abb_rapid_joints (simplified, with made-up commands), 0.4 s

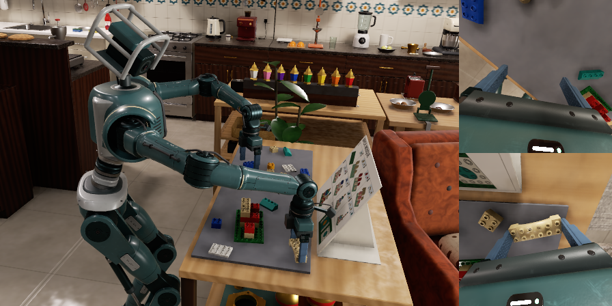R joints 88 57 -103 61 -84 76 8, 528 -487 42, 1 0 -100, -10 -100 0, 94. L joints 97 10 -101 79 -81 82 81, 487 -8 111, -1 0 -100, 24 -97 0, 107. Torso joints 371. Base. Camera 93 -1508 811, 19 90 -39, 98 -19 3
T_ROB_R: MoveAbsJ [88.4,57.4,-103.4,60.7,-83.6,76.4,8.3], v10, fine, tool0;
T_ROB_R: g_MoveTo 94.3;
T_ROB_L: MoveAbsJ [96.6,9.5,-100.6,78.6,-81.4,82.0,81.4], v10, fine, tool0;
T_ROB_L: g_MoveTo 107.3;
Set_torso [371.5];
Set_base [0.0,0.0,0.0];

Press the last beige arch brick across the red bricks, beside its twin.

T_ROB_R: MoveAbsJ [95.5,61.5,-105.3,83.9,-86.1,79.5,31.3], v300, fine, tool0;
T_ROB_R: g_MoveTo 84.0;
Set_base [-0.1,-0.1,0.0];
